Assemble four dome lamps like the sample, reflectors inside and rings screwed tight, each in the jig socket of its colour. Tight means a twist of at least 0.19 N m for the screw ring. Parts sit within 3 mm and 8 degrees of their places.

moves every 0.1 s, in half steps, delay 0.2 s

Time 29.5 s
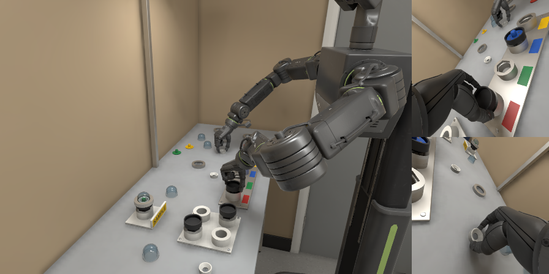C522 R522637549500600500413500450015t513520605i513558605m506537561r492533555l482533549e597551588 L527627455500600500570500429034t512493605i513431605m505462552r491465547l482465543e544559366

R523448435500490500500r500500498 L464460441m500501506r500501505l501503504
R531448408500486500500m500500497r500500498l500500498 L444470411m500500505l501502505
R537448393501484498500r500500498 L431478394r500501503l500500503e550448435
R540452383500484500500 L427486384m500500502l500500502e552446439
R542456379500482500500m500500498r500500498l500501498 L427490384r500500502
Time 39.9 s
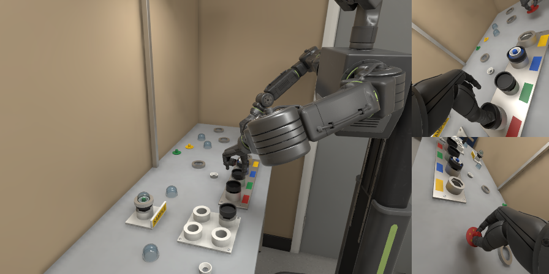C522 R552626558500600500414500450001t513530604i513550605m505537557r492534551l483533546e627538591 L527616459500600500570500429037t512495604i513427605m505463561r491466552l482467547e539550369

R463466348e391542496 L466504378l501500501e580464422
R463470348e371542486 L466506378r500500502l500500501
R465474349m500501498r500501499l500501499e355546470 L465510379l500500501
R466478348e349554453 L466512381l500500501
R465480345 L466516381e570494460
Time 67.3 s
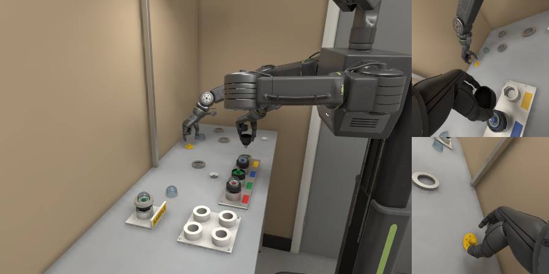C522 R484628562500600499414500450028t513511605i513567606m506536562r492534555l482533550e572556575 L543605510500600499571499429029t513490605i513434605m506463553r491465547l482465543e527541424

L510556530e528590516
L505542514e520566503
L502528504e515548496
hold
L500506497
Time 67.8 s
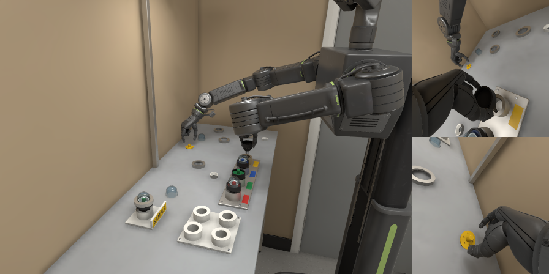C522 R483630564500600500413500450028t513511605i513567606m506536562r492534555l482533550e571558573 L546616520500600499571499429029t513490605i513434605m506463553r491465547l482465543e533560433

L500502497502500501500
hold
hold
hold
hold
R501496496 L501498496
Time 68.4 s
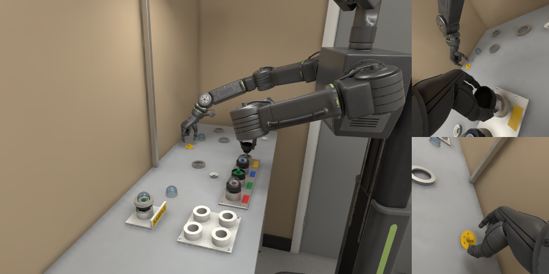C522 R483630564500600500413500450028t513511605i513567606m506536562r492534555l482533550e571558573 L546618520500600500571500429029t513490605i513434605m506463553r491465547l482465543e534564433

R502496494 L502498494
Lt502483498r500499500
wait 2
R503508500t500503500i500497500 L501510498e507518498
R503520500t500509500i500495500 L500524500e515538494
R503528500t500505500i500495500 L500534497e522554491
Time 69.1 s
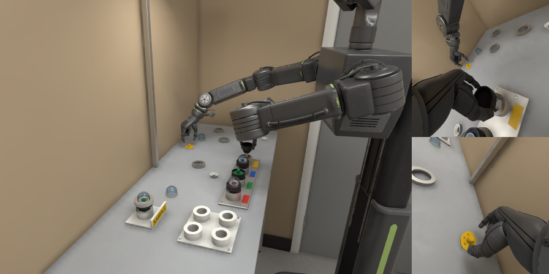C522 R483630563500600500413500450028t513511605i513567606m506536562r492534555l482533550e570558573 L546618519500600500571500429029t514490605i513433605m506463553r491464547l482465543e534564432

R501528498t500505500i500494500 L500534497e524556488
R502522497t500505500i500494500 L502530497e523548489
R502514497t500504499i500495499 L502526497e520538493
R502506497t500502500i500498500 L501518498e516530495
Rt500501500 L501512498e514524495
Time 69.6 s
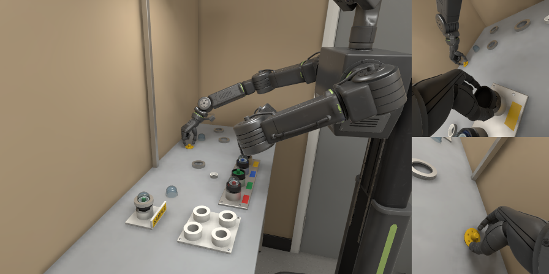C522 R483635564500600500413500450017t513518605i513559606m506536562r492534555l482533550e569561571 L545624519500600500571500429029t514490605i513433605m506463553r491464547l482465543e538573430

Le510516497
L502502497
hold
hold
R502496497t500503500i500496500 L501500498t500488499i500512499
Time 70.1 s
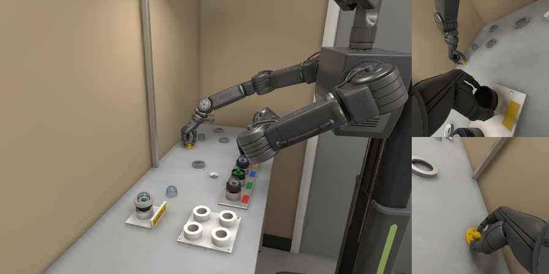C522 R483637564500600500413500450013t513521605i513558606m506536562r492534555l482533550e569562570 L545627519500600500571500429029t514490605i513433605m506463553r491464547l482465543e540578429

Rt500505500i500494500 Lt500496500i500504500e506510499
Rt500505500i500494500 Lt500501500i500499500
Rt500505500i501495500 Lt500501500i501499500
Rt500502499i501496499 Lt500502500i500498500
Rt500507498i501491498m500500499r500500499l501500499 L502496497t500502500i500498500
R501496498t501512496i502487495m500500497r500500497l501500498 L502484497t500504500i500496500
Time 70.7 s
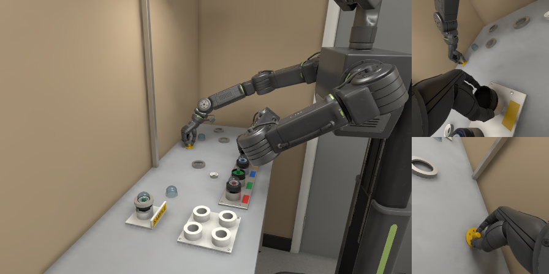C522 R483636564500600500413500450005t513526605i513551606m506536562r492534555l482533550e569562570 L545627519500600500571500429032t514491605i513431605m506463553r491464547l482465543e541579429

R502492497t501515495i502486495 L500470497m500500501r500501501l500501501
R512476491m500500497l501500498 L485462494t499502500m500501505r500502503e480470497
R523460482500496500500m500500497r500500498l500500498 L464462491t499500500m500501506r500501505l500502504e468450493
R547450467500492500500t501513496i502488495r500500498 L439470492m500501506e463440490
R570448450500486500500t501512497i502489496m500500497r499500498l500500498 L420478493m500500505r500500502e470448487
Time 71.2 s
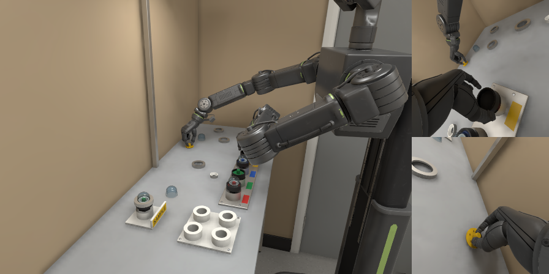C522 R483635563500600500413500450002t513528604i513548605m506536560r492534552l483533548e570561571 L545623519500600500571500429037t514495605i513428605m506463554r491465548l481466543e540578429

R596446431500482500500r499500498 L410486493r500500502l501501502e477462483
R612444419498480499500t502511497i502490497m500500497r500500498l500501498 L408494487l501501502
R624448413498478499500t501509497i501492497r500501498 L415502470r500500502
R627452410498478499500t501507498i501493498m500500498 L424508451r500500502l500500501e494506451
R628460408498478499500t501505498i501495498m500501499l500501499 L443514433l500500501e496510435
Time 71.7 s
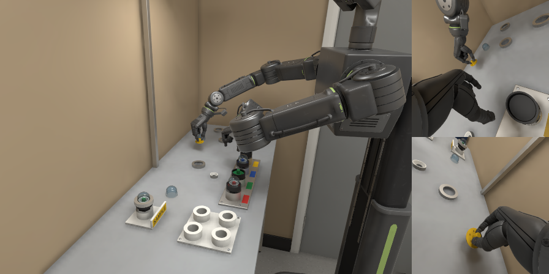C522 R498624553499600501419500442002t513528604i514549605m506536556r492534549l482533545e582551583 L528619518500600500571500429037t513495605i513427605m505464562r492466553l482468548e534568426

R628466408500478497500t501504499i501496499m500501501r500501500l500501500 L460520420e498510426
R624474410498478496500i500496499r500500501l500500501 L472524417r500500501l500499501
R616482417498478496500t500506498i500494498m500500502r500500502 L481526421
R602494426498482499500t501507498i501493497r500500501 L486530432
R589504437498484499500m499500500 L488532446
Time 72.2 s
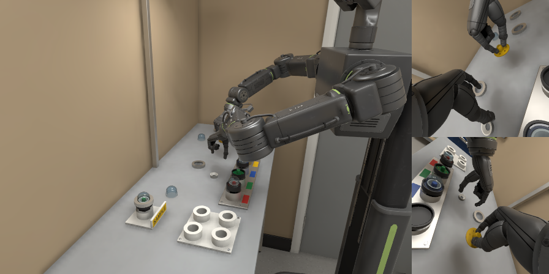C522 R525616534499600501429500430003t513528604i514549606m506537555r492535548l482535544e598545589 L515622504500600500571500429037t513495605i513427605m505464562r492466555l482468549e532569412

R571512448498486499500t501508498i501492498r500501499 L490532460
R554516460500490497500t501512497i502489497m500500499l500501499 L490528473
R536516475t501514495i502486495m500500498r500501498 L493522482
R522514484498496499500t501512496i502487495l500501498 L496514489
R512508491t501509497i501490496
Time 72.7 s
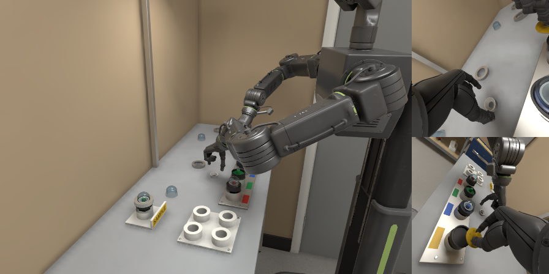C522 R543617521499600500437500422002t513528604i514549606m505537555r492536549l482534545e604546590 L512629493500600500571500429037t513495605i513427605m505464562r492466555l482467550e534571402

R505502494500498500500t501506498i501493497
R502500497t501505498i501494498l501499501
Rm500500501r500499501
Rt500509497i501491497
Rt501512497i502488496
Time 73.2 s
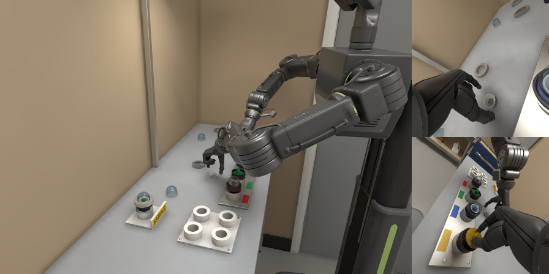C522 R546619519500600500439500421003t513528604i513549605m505537554r492536547l482535543e604547590 L512631492500600500571500429037t513495605i513427605m505464562r492466555l482467550e535572401

Rt501514496i502487495m500500499r499501499l500501499
hold
R501500498t501512496
Rt501510497i502490496
Rt501509497i502491497
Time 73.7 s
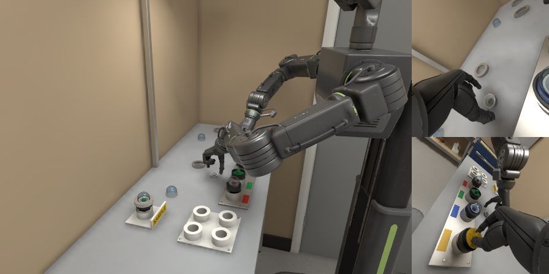C522 R546619519500600500439500421002t513529604i513549605m505537554r491536548l482535543e604547590 L512631492500600500571500429037t513495605i513427605m505464562r492466555l482467550e535572401

Rt500508498i501492498
hold
hold
R502508497t501505499i501493498m500500501l500499501 L500510500t500496500i500505500
R505518496t501504499i501495498m500500502r500499501 L500520500t500492500
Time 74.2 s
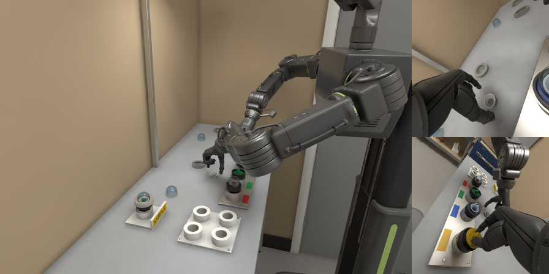C522 R545619519500600500439500421002t513528604i513549606m505537553r491536547l482535543e604547590 L512631492500600500571500429037t513495605i513427605m505464562r492466555l482467550e535572401

R505524496t501503499i501496498m500500503r500499502l501499502e485502496 L500528500t500497500
R502524497t500503499i500497499m500500503r500499503l501499503e487504498 L501528498t500497500i500504500
R502518497t500502499i500498499m500499503r500499503 L501522498t500497500
R501512498t500506499i500494499 L501516498
Rt500507498i501493498m500500501 Lt500499500i500503500
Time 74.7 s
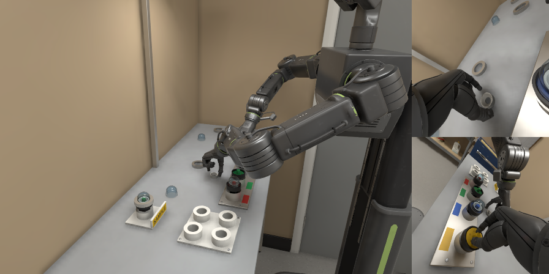C522 R546623519500600500439500421003t513527605i513549605m505537556r491535549l482534545e602547590 L511635492500600500571500429029t513490605i513433605m505464562r492466555l482467550e536574402

R502502497t501509497i502491497m500501498r500501498l500501499 Lt500494499i500508499m500500499r500500499l501500499
R502500497t500507498i501493497m500500498l500500498 Lt500499500i499500500m500500501r500501500l501500500
Rt501505499i501495499m500500498l500501498
Ri500494498 Lm500500501r500500501l500500501
Rt501506498i501495498 Lt500497500i500503500
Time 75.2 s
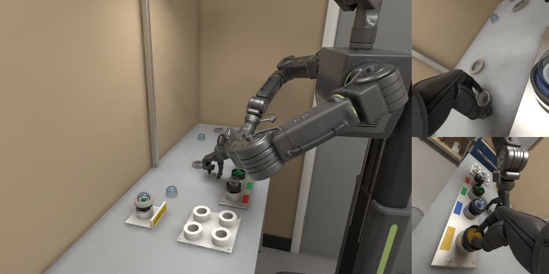C522 R546624519500600500439500421003t513528604i513549605m505537556r491535550l482534545e602548590 L511637493500600500571500429021t513485605i513438605m506464562r492466555l482467549e536575403

Rt500502499i500498499 Lt500491500i501510500
R501498498t500500499i500501500m500500501l500499501 Lt500492500i501508500
Rt500499500i500501500 Lt500493499i501505499m500500499r500500499l500500499
R501500498t500498500i500502500 Lt501489497i501510497m500500497r500500497l500500498
R502498497t500497500i500502500 Lt501484496i501514496
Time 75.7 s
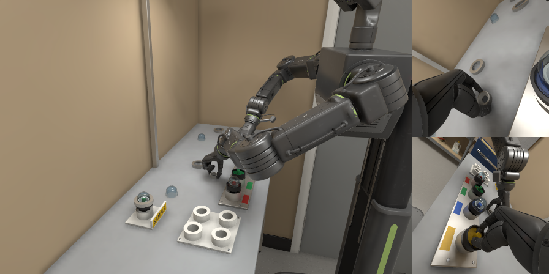C522 R546624519500600500439500421004t513527604i513549605m505537556r491535549l482534545e602548590 L511637493500600500571500429016t513481605i513441606m506464563r492466556l482467550e536575403

R502494497t500494500i500507500r500500501 L502494497m500500497l501500498
R503474500t500489500i500512500m500499503l501499502 L502480497t501485496i502515496m500500497r500500498l501499498e493486500
R507454508500502500500t500490500i500513500r500500502 L502462497r500500498e488476496
R520448537500504500500i499509500m500499503l501499502 L506442495m500500497r500500498l500500498
R538456570500508500500m500501503r500498503 L516430489
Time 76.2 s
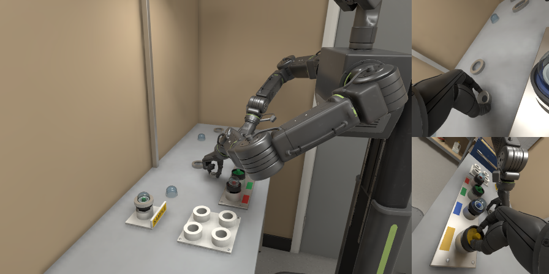C522 R546622519500600500439500421017t513519604i513559605m505536558r491535550l482533546e603546590 L511636492500600500571500429014t513479604i513442605m506464558r492466552l482466547e535573402

R553476606500512500500m500501503r500498503l500500502 L533422475m500500497r500500498l500500498
R565494628500514500500 L551424461
R569510638500514500500r500500502 L565438449
R571520642501514498500l500500501e615470478 L572456444498502499500m500499498r500499498l500499498e505482446
R568528643501516498500e596480474 L568478446e509490454
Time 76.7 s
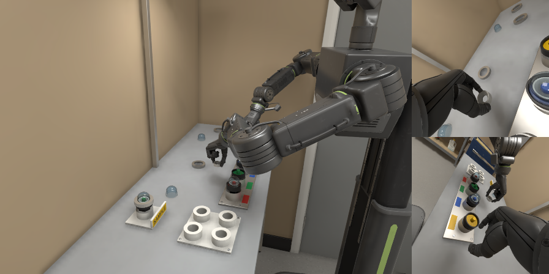C522 R554615536500600500434499425025t513514604i512565605m505537562r491533554l482532549e623540592 L516622489499600500571501429013t513479604i513442605m506463555r492466550l482466545e534568397

R568534643503516500500r500500501e581492475 L560492452
R566538636502514501500 L549504461
R562540625503514500500 L539508471r500499499
R553538609501512498500 L527510480
R547534592501510498500 L517508487
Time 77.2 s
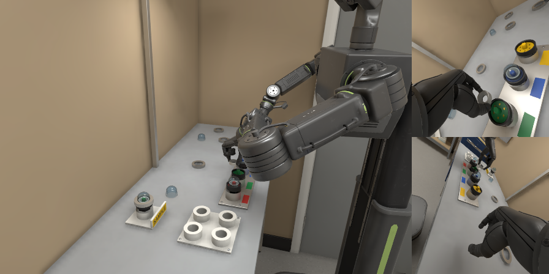C522 R568622567500600500426499433025t513514604i512565605m505537562r492534555l482532550e645536587 L529617479499600500570501429014t513479604i513442605m506462553r492465548l482465543e536567387

R536530572501508498500 L509506492
R530526554503506500500
R520520537
R512512521502502501500
R506506509
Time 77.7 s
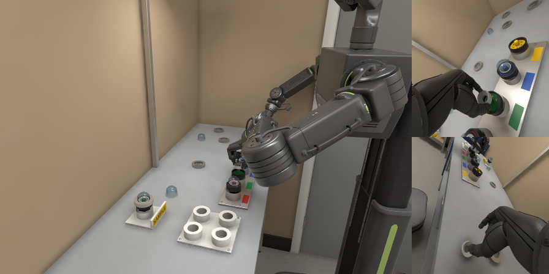C522 R578629586500600500421500439025t513514604i512565605m505537562r492534556l482532550e649539585 L533618476500600500570500429014t513479604i513442605m506462553r492465547l482465543e537568384

hold
hold
hold
R504508498 L502508497
R504518498501500498500 L502516497
R503526500 L504520495
